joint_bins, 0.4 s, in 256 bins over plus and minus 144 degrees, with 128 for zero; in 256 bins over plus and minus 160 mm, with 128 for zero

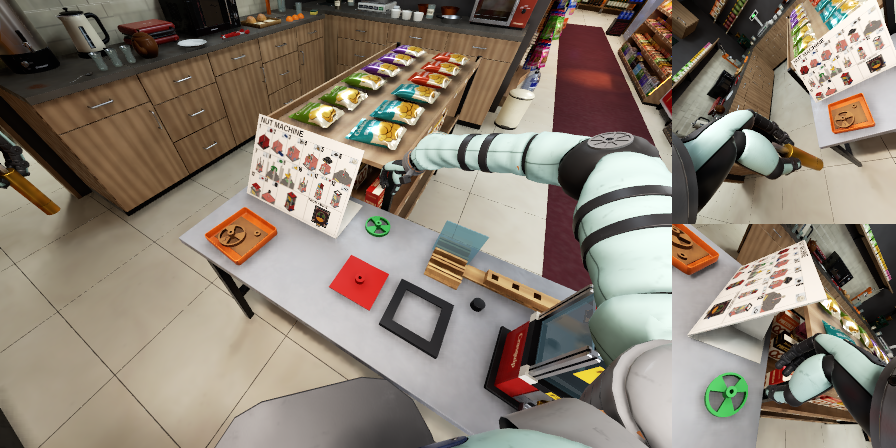R joints 82 59 -98 69 110 -32 12, 631 -296 182, -1 0 -100, 93 36 -1, 24, tips 12 21 104, 18 58 106, 3 57 105. L joints 85 98 -68 98 122 -72 27, 501 400 432, 0 0 -100, -97 26 0, 12, tips 13 -25 105, 18 -52 105, 3 -49 105. Torso joints 303. Base. Head -12 45. Camera 108 -15 670, 64 -15 -75, -21 -98 2

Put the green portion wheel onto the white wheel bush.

124 124 129 124 126 131 126 106 128 124 128 127 131 128 129 132 128 128 128 128 128 128 128 128 0 128 128 128 128 128 128 128 128 128 128 128 128 128 128 128
